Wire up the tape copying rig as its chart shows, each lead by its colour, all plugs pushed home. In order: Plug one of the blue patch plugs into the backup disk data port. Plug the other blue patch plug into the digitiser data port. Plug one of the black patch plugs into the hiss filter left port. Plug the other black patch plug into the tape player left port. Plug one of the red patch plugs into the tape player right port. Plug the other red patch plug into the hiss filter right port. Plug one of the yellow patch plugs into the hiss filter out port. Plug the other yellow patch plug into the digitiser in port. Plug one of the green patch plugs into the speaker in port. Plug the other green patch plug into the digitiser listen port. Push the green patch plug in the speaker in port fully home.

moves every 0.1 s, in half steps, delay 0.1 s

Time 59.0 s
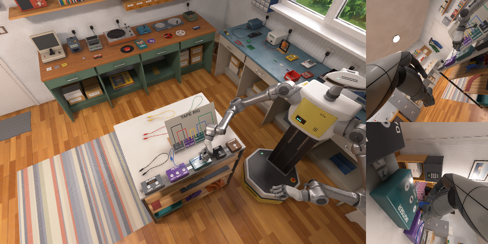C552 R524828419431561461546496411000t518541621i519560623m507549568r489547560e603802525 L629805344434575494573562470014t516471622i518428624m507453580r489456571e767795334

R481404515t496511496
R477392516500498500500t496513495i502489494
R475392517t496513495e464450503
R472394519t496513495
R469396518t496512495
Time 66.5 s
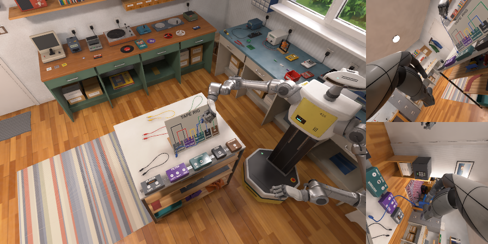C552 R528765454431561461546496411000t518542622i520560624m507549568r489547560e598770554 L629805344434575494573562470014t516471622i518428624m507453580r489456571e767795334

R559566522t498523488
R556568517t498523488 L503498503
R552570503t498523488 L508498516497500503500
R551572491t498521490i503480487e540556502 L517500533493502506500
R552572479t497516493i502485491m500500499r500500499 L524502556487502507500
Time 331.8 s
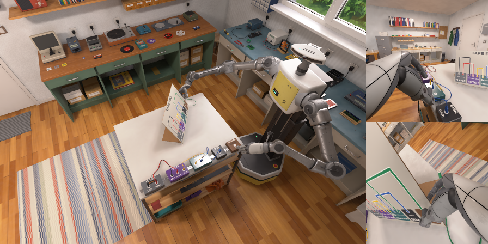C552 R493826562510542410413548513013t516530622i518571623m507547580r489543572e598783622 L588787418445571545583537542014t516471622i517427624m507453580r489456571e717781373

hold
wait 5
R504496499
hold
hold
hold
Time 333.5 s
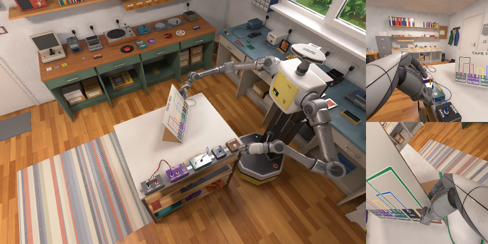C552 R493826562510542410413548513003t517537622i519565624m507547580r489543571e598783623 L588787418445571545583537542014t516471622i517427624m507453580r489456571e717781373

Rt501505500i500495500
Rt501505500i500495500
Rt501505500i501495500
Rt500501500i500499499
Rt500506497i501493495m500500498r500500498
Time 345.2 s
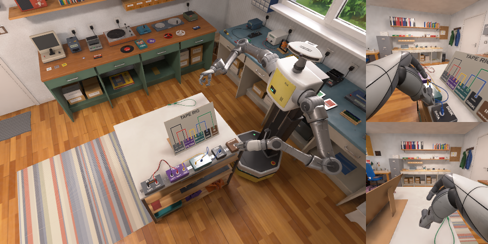C552 R536787567482571432408463485014t516529622i518573623m507547580r489543571e631760668 L584788425444570544582537544014t516471622i517427624m507453580r489456571e714782381

B513438516
B513438516
B512442514
B511449512
B509459510
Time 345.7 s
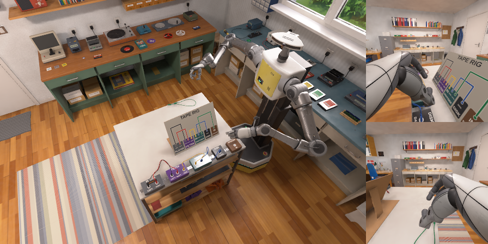C552 R517787587486570430409463480014t516529622i518573623m507547580r489543571e607760691 L573787448442571541580537548014t516471622i517427624m507453580r489456571e706781409

B506472507
B502486504
hold
hold
hold
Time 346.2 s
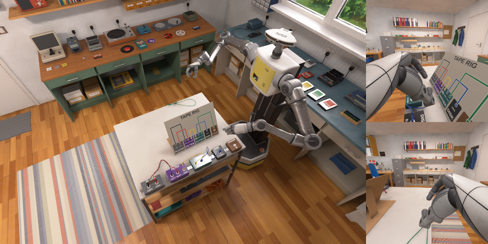C552 R512787592487570430410463479014t516529622i518573623m507547580r489543571e597760700 L570787454441571540579537550014t516471622i517427624m507453580r489456571e703781421

hold
hold
hold
hold
hold
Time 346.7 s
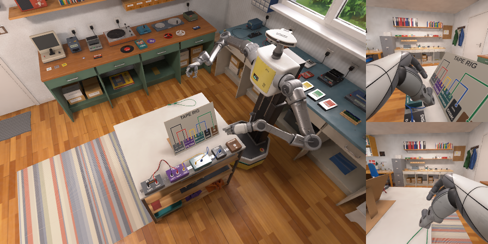C552 R511787592487570430410463479014t516529622i518573623m507547580r489543571e597759700 L570787454442571540579537549014t516471622i517427624m507453580r489456571e702781421

hold
hold
R495508495501510498500
R487520491505522497500
R477534483507538494500
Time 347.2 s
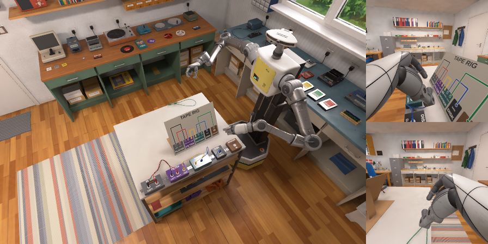C552 R510789591484572432408464485014t516529622i518573623m507547580r489543571e597765698 L570787454442571540579537550014t516471622i517427624m507453580r489456571e702781421

R469542477508548492500
R466544471510552489500
R466540471509554487500e443592411
R466536471507554488500e439578404
R464532472507554488500
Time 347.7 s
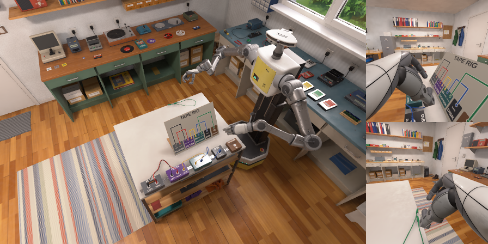C552 R501800586466578447406473521014t516529622i518573623m507547580r489543571e589786684 L570788454442571540579537550014t516471622i517427624m507453580r489456571e702781421

R464530472505554486500
R464532472505554486500
R464530472503554487500
R462528470500554485500e444528376
R460530473500554485500e449516379
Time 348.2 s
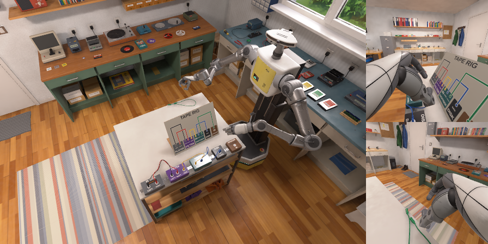C552 R490809579455584470426484565014t516529622i518573623m507547580r489543571e572803649 L570788453442571540579537550014t516471622i517427624m507453580r489456571e702781421

R460534473499554486500e457510379
R461538475497554486500e465506377
R461544475497554486500e468500380
R461554475495554487500e472494381
R461566477493554489500e480490386
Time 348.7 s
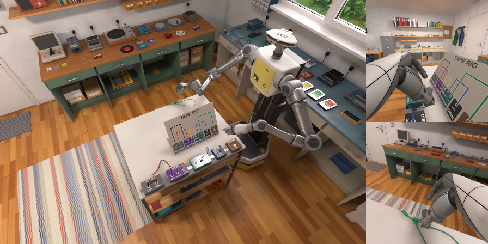C552 R479821573457589489463494593014t516529622i518573623m507547580r489543571e564804619 L570788453442571540579537550014t516471622i517427624m507453580r489456571e702781421

R466578480492546492500e487488398
R473584484494538493500e493488415
R484566492495526497500e496490441
R491542498498514499500
R497518503498506499500
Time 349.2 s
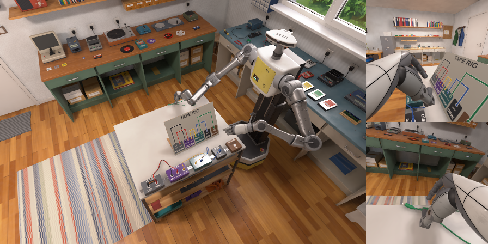C552 R473838569459591497491499600014t516529622i518573623m507547580r489543571e562802601 L570788453442571540579537550014t516471622i517427624m507453580r489456571e702781421

hold
hold
hold
R484508502
R466516502500502502500
R453524501
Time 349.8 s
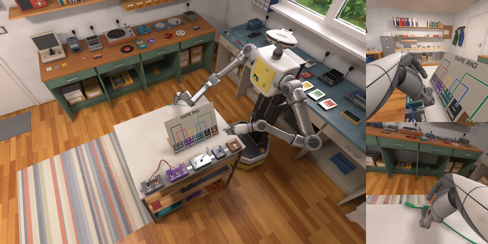C552 R470840569460592497492500600014t516529622i518573623m507547580r489543571e561800598 L570788453441571540579537550014t516471622i517427624m507453580r489456571e702781421

R453528501
R465528500498502500500
R482526500
R495520503
R499518504
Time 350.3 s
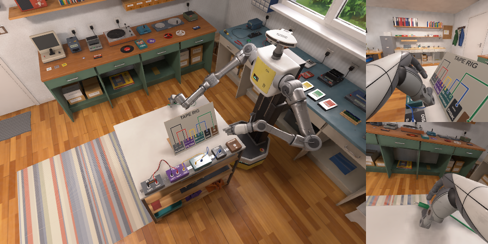C552 R461847568460591497494500600014t516529622i518573623m507547580r489543571e558794591 L570788453442571540579537550014t516471622i517427624m507453580r489456571e702781421

R501514504
R502508501
hold
R503504503
Rt500498501
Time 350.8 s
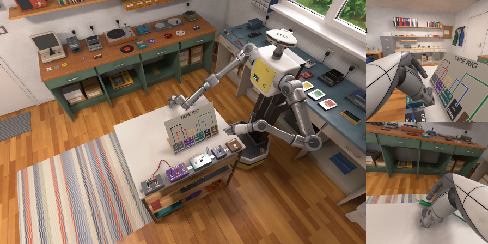C552 R461850568459591497494500600013t516530621i518573623m507547580r489543571e558794589 L570788453441571540579537550014t516471622i517427624m507453580r489456571e702781421

hold
Rt500500501i500498500
Rt500503501i500495500
hold
Rt500503501i500495500
Rt500504501i500499500
hold
Rt501504501i500501500
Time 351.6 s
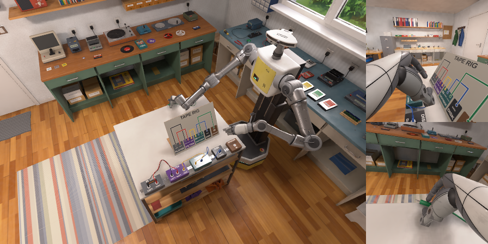C552 R461850568459591497494500600008t517534622i518569624m507547580r489543571e558794589 L570788453441571540579537550014t516471622i517427624m507453580r489456571e702781421

Rt501504501
hold
Rt501504501
Rt501504501
hold
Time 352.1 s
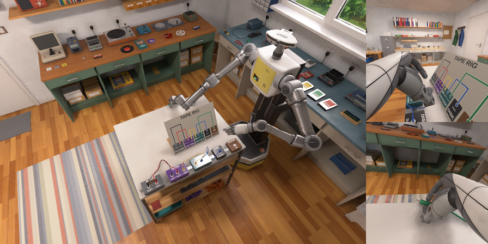C552 R461850568459591497494500600003t518539622i518570624m507547580r489543571e558794589 L570788453441571540579537550014t516471622i517427624m507453580r489456571e702781421

Rt501504500
Rt501504500
Rt500504499i501493498m500500499r500500499
Rt500508497i502488495m500500496r500500497
Rt501512495i503484493
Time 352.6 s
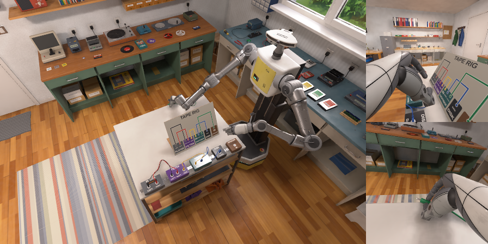C552 R461850568459591497494500600000t519545622i518570624m507547580r489543571e558794589 L570788453441571540579537550014t516471622i517427624m507453580r489456571e702781421

R503498503t501512495m500500496r500500497
R502494501t501512495m500500497r500500497
R502486501t501509496i502487494m500500497r500500497
R502476501t500505498i501492497m500500497r500500497
R503470503t500504499i501493498m500500497r500501497
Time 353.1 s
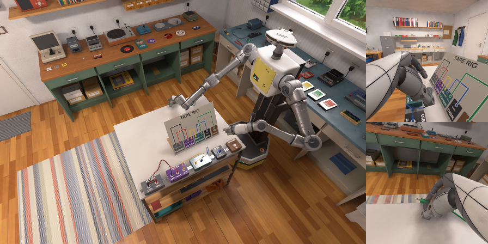C552 R461849569459591497494500600000t519546621i519568624m507547574r489543566e558794590 L570788453442571540579537550014t516471622i517427624m507453580r489456571e702781421

R501466504t500504499m500500497r500501497
R501464504t500505498m500500497r500501497
R500466502t500505498m500500497
R502478501
Ri500494497m500501498r500501499
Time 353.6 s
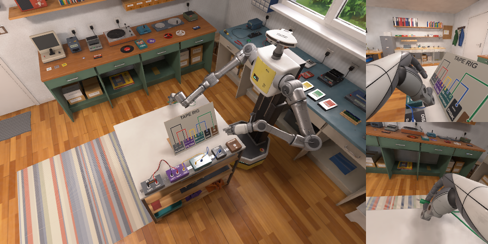C552 R461841568459591497494500600000t519544622i519567624m507547570r489544562e557794592 L570788453442571540579537550014t516471622i517427624m507453580r489456571e702781421

hold
hold
Rm500501500r500501499
R503496503500498500500
R512486499504490499500
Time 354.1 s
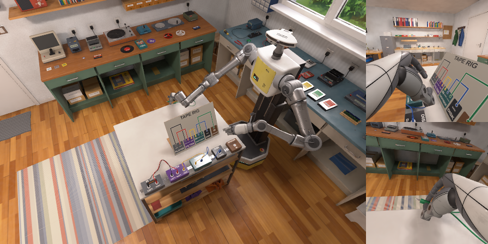C552 R461840568459591497494500600000t519544622i518567624m507548568r489546560e557794593 L570788453442571540579537550014t516471622i517427624m507453580r489456571e702781421

R523474494507478496500
R534460489513466493500t501506497i501493497e505518546
R544450487516456490500t501508497i502492497e504516557
R551444483518450489500t501509496i502490496e504512557
R553444481520448491500t501511496i502489495e503506553
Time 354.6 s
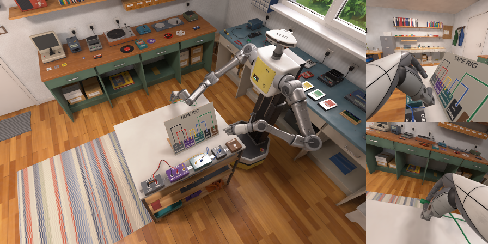C552 R469831565465594496467491594000t519545621i519567624m507549568r489546560e559799605 L570788453442571540579537550014t516471622i517427624m507453580r489456571e702781421

R551444481520448491500t501512495i502488494
R551444481520450491500t501513494i502487493
R549444482521450493500t501513494
R547442482523450494500t501513494i502487494
R545440483523450494500t501513495e481474540
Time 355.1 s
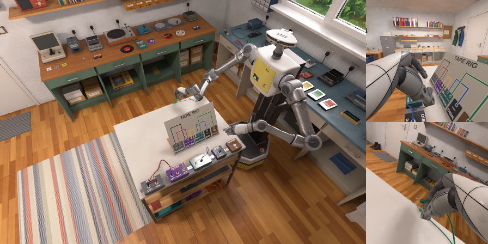C552 R483817560472596500429479567000t519545621i518567623m507549568r489546560e558798617 L570788453442571540579537550014t516471622i517427624m507453580r489456571e702781421

R546438484524450496500
R542436485524450498500
R538434486524450498500
R534432487524450498500
R531430490525450500500e474450535
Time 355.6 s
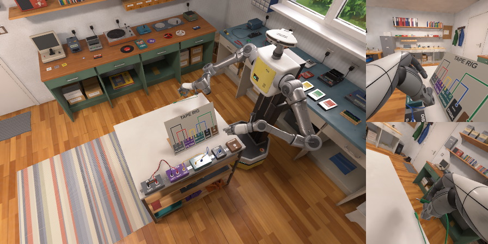C552 R493801556472595509407470524000t519545621i518567623m507549568r489546560e553789626 L570788453442571540579537550014t516471622i517427624m507453580r489456571e702781421

R527430493523450502500e474446535
R525428494524450504500e476444535
R521426495524450506500t501513494e478444534
R517424496525450508500e480438536
R514424499523452509500e483436539
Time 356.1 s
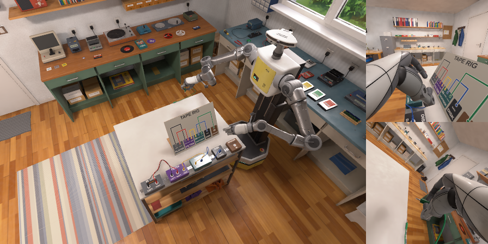C552 R499783554462591516409466475000t519545621i518567623m507549568r489546560e547775636 L570788453441571540579537550014t516471622i517427624m507453580r489456571e702781421

R513422501523452511500
R509420502521452511500
R503416505522452513500
R498414509522452515500
R492412510521450517500
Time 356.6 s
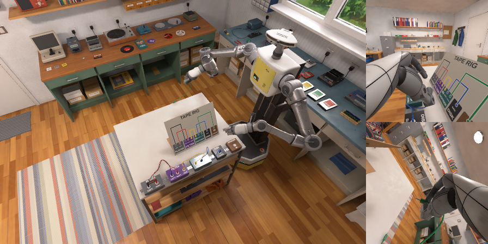C552 R501763553446582516433468433000t519545621i518567623m507549568r489546560e545758647 L570788453441571540579537550014t516471622i517427624m507453580r489456571e702781421

R486410512519450518500
R481408513517452520500
R476406512518452522500
R475408506516452523500
R475410500514452523500e517434535
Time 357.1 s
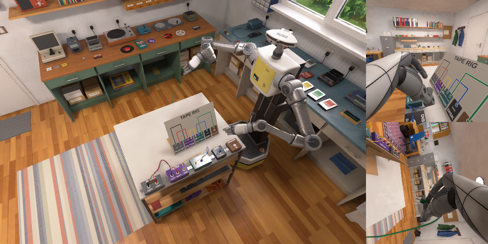C552 R495740555428569502473475407000t519545621i518567623m507549568r489546560e548740660 L570788453441571540579537550014t516471622i517427624m507453580r489456571e702781421

R476412494513454526500e514436523
R473414484511454528500e506446509
R473416474511452528500e498452492
R470424454509454529500
R469432434507456527500
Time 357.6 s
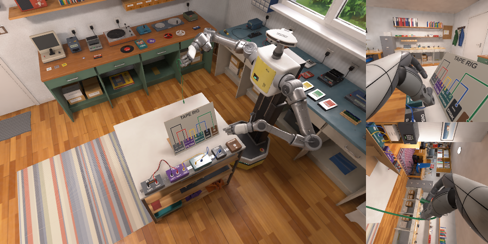C552 R489721551418554481514486402000t519545621i518567623m507549568r489546560e550728662 L570787454441571540579537550014t516471622i517427624m507453580r489456571e702781421

R468448407504460526500
R471464392502466524500
R477478401500474518500
R486486427499482513500
R495490464
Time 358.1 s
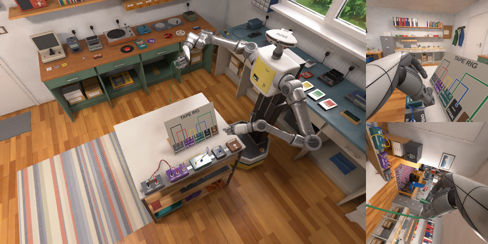C552 R481709527419538456547497412000t519545621i518567623m507549568r489546560e541723644 L570788453442571540579537550014t516471622i517427624m507453580r489456571e702781421

R501492489
Rt501509496i501491497
Rt501505498i501495499r500501500
hold
R500500502500500502500i501494498
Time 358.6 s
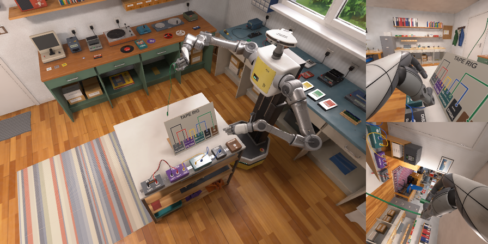C552 R480708522419536453550497413000t519545621i518568624m507549568r489547560e540723639 L570787453441571540579537550014t516471622i517427624m507453580r489456571e702781421

B499503497
R503498503500500500500 B497509492
B494514486
B492519481
B491524477
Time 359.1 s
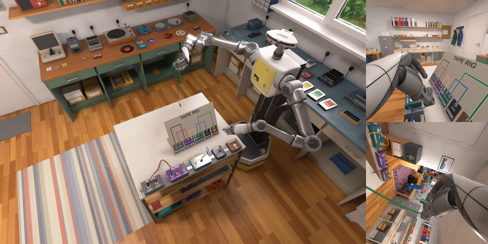C552 R481708524418536455547498412000t519545621i518568624m507549568r489547560e546723640 L569788454443571541580537547014t516471622i517427624m507453580r489456571e701781416

B490530472
B488534467
B486538463
B484543459
R506496500 B483547455
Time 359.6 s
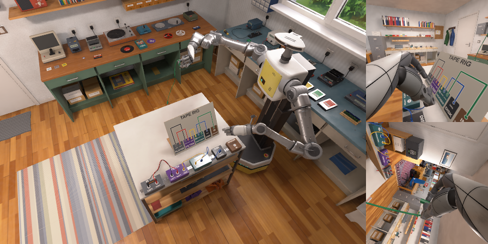C552 R490708533414536465537498407000t519545621i518568624m507549568r489547560e569723641 L569788453448571548585537538014t516471622i517427624m507453580r489456571e695781399

B482551451
B481556447
B480559444
B479562440
B478565438
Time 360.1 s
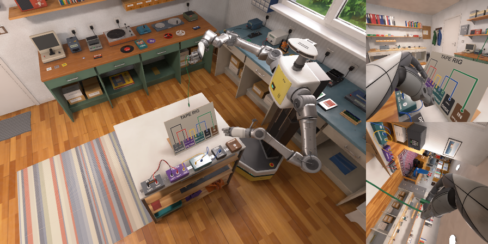C552 R504708544409536479521498402000t519545621i518568624m507549568r489547560e597723637 L569787451456571556590537523014t516471622i517427624m507453580r489456571e686781380

B478567436
B477569434
B477571433
B476573431
B476574430
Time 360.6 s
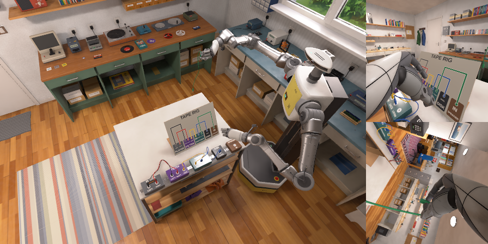C552 R527708555407536501498498400000t519545621i518568624m507549568r489547560e638724624 L568787450470571564593537502014t516471622i517427624m507453580r489456571e665781353

B476574430
B476574429
B475574429
B475573430
B476573431
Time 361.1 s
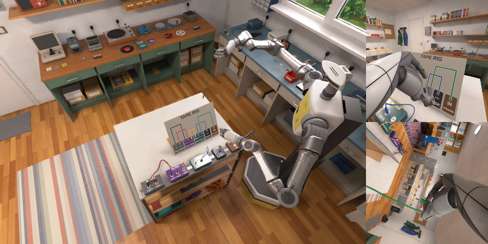C552 R553708560410536525473498404000t519545621i518568624m507549568r489547560e679724600 L567788448488571570590537478014t516471622i517427624m507453580r489456571e636781331

B477571432
B477570434
B478568436
B478565438
B479561441
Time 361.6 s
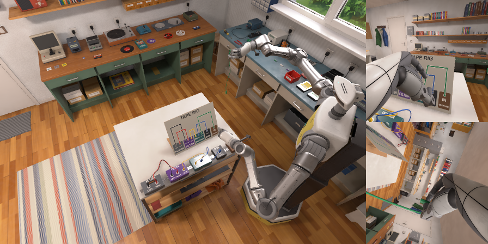C552 R579708559418536546450498413000t519545621i518568624m507549568r489547560e710724567 L565788447505571571582537457014t516471622i517427624m507453580r489456571e604781316

B480559444
B481556447
B482552451
B483547454
B485543458
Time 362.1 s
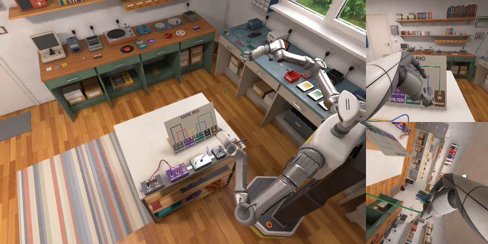C552 R599708553429536561434498425000t519545621i518568624m507549568r489547560e730724535 L564788446519571568572537442014t516471622i517427624m507453580r489456571e576781311

B486539463
B488535467
B489529471
B491524477
B493519482
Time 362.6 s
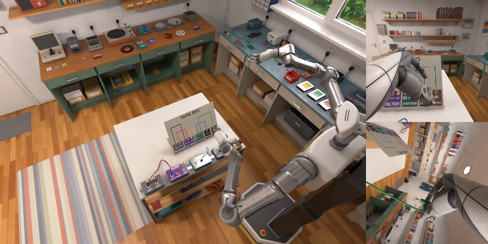C552 R612708547438536570424498435000t519545621i518568624m507549568r489547560e740724510 L562788446528571565563537432014t516471622i517427624m507453580r489456571e554781310

B495514486
B496509491
hold
hold
hold
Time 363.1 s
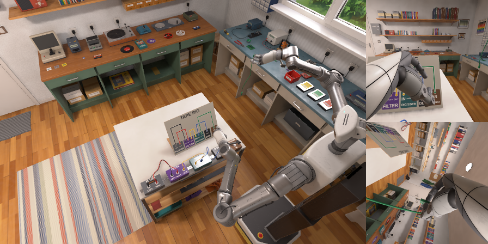C552 R615708545441536572422498437000t519545621i518568624m507549568r489547560e741724505 L562788446530571564561537430014t516471622i517427624m507453580r489456571e550781311

hold
hold
hold
hold
hold
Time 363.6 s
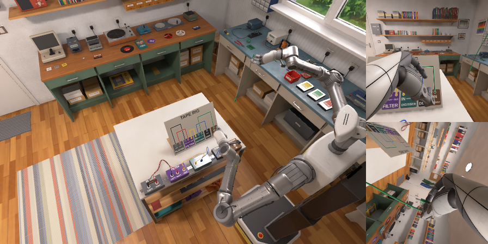C552 R616708546441536572422498437000t519545621i518568624m507549568r489547560e741723505 L562788446530571564561537430014t516471622i517427624m507453580r489456571e550781310

hold
hold
hold
hold
hold
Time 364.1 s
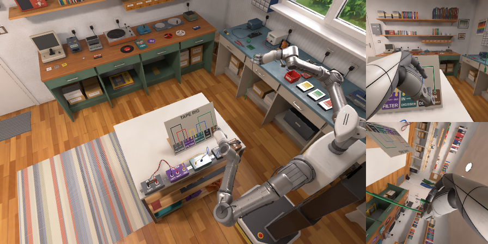C552 R616708546441536572422498437000t519545621i518568624m507549568r489547560e741723505 L562788446530571564561537430014t516471622i517427624m507453580r489456571e550781310

hold
hold
hold
hold
hold
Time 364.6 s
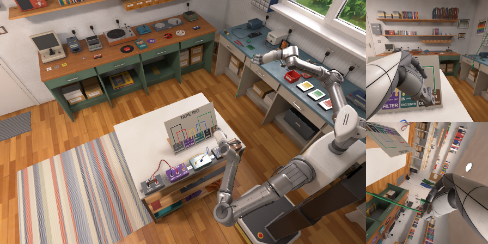C552 R616708546441536572422498437000t519545621i518568624m507549568r489547560e741723505 L562788446530571564561537430014t516471622i517427624m507453580r489456571e550781310

hold
hold
hold
hold
hold
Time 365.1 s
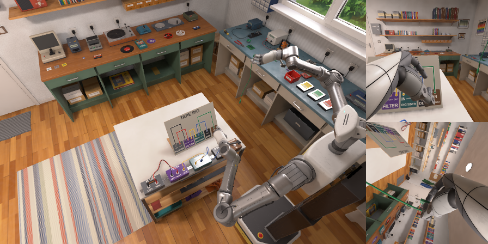C552 R616708546441536572422498437000t519545621i518568624m507549568r489547560e741723505 L562788446530571564561537430014t516471622i517427624m507453580r489456571e550781310

hold
hold
hold
hold
hold
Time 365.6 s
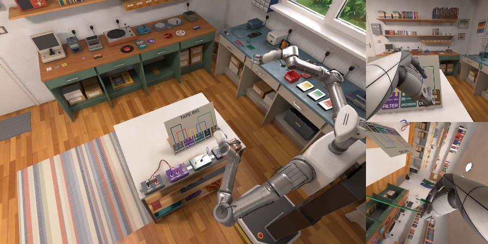C552 R616708546441536572422498437000t519545621i518568624m507549568r489547560e741723505 L562788446530571564561537430014t516471622i517427624m507453580r489456571e550781310

hold
hold
hold
hold
hold
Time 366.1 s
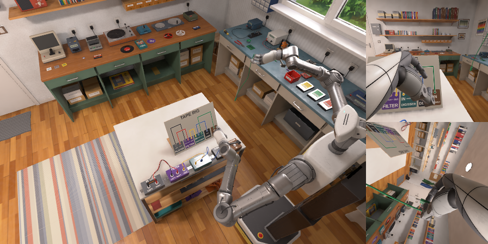C552 R616708546441536572422498437000t519545621i518568624m507549568r489547560e741723505 L562788446530571564561537430014t516471622i517427624m507453580r489456571e550781310

hold
hold
hold
hold
hold
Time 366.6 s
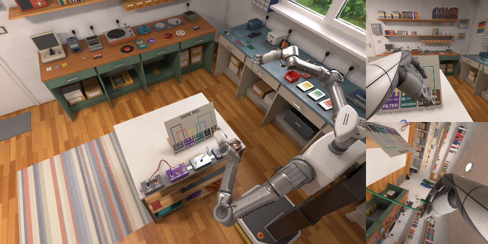C552 R616708546441536572422498437000t519545621i518568624m507549568r489547560e741723505 L562788446530571564561537430014t516471622i517427624m507453580r489456571e550781310

hold
hold
Rt500505499i501493497
hold
hold
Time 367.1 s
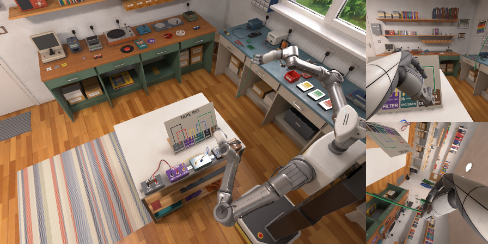C552 R616708546441536572422498437000t519545622i518568624m507549568r489547560e741723505 L562788446530571564561537430014t516471622i517427624m507453580r489456571e550781310

hold
hold
hold
hold
hold
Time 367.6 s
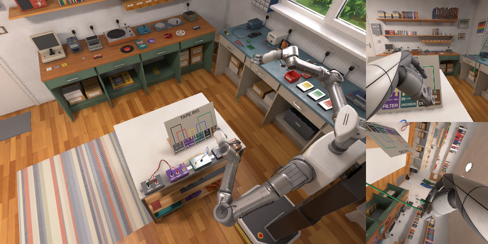C552 R616708546441536572422498437000t519544622i518567624m507549568r489547560e741723505 L562788446530571564561537430014t516471622i517427624m507453580r489456571e550781310

hold
hold
hold
hold
hold
